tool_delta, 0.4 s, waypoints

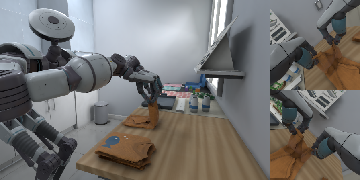R 86 198 764, 31 95 -2, 95 -31 6, 0, tips 22 46 153, 31 65 156, 6 63 153. L 119 197 886, 28 95 -15, -76 31 56, 0, tips 24 -50 151, 33 -70 155, 6 -68 154. Base. Camera 358, 0 19 98, 100 -1 0

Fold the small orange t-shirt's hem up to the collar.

R512460512492497500500t504535485i497475488m501491495 L513538514508497501500t501473488i497521491m500508496 B500500500
